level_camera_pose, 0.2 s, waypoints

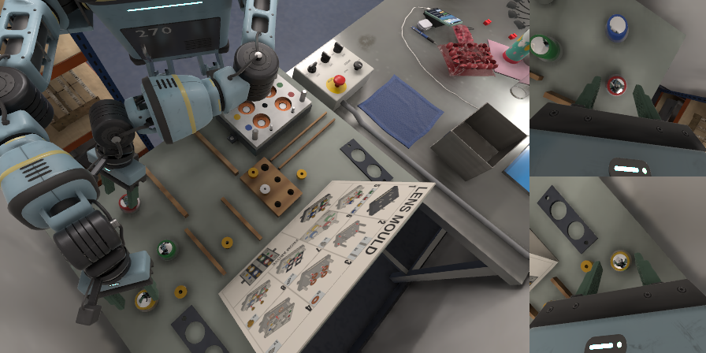R -223 638 -8, 11 90 -42, -97 0 -25, 58. L -301 640 215, -21 91 -36, -87 0 50, 58. Base. Camera 712, 6 92 39, 100 -6 0
R444660248511590458403500475058 L425660304479591464413500550058 B500500500

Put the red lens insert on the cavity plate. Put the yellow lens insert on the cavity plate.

R444661248 L425661304
